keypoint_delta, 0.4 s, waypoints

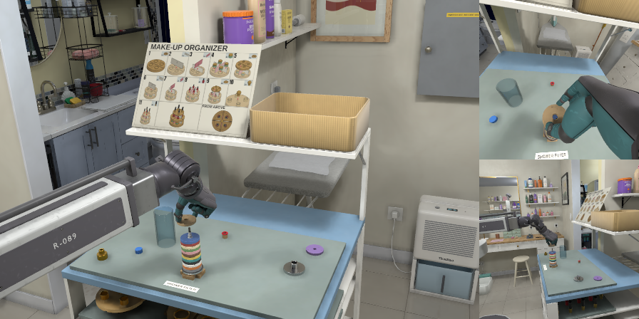R -155 584 1148, -40 89 24, 71 14 69, 19, tips 16 17 122, 15 69 123, 7 32 70, -8 29 64, -17 31 56. Base. Camera 775, -1 35 94, 100 4 0

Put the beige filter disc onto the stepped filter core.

R507510496510502510488498489t501511498i501493499m500500500r500500499l500500501 B500500500
